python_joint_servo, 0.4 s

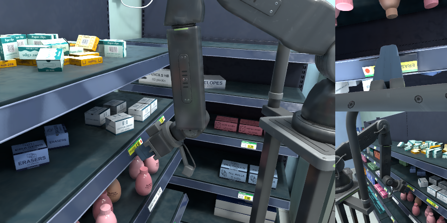R joints 28 57 131 3 -58 0, 333 -238 762, 66 -39 -64, 51 86 0, 0. Camera 405 380 1102, -21 -92 -33, -98 21 4
arm.servo_j([0.484, 1.001, 2.284, 0.044, -1.019, 0.006])
arm.gripper.move(0.000)

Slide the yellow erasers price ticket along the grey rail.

arm.servo_j([0.550, 1.003, 2.269, -0.013, -1.003, -0.004])
